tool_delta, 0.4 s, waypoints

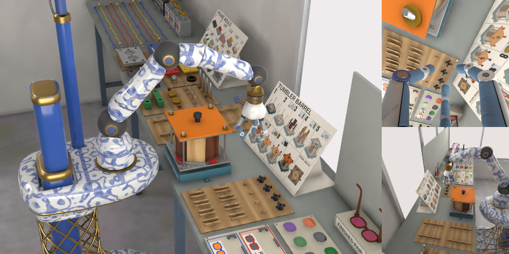R 232 1151 1785, -1 100 0, 98 1 20, 50, tips 0 -33 146, 29 16 147, -29 16 147. Base. Camera 1349, 0 53 85, 100 0 0

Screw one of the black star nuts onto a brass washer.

R475534570499499421501t500500500i500500500m500500500 B500500500
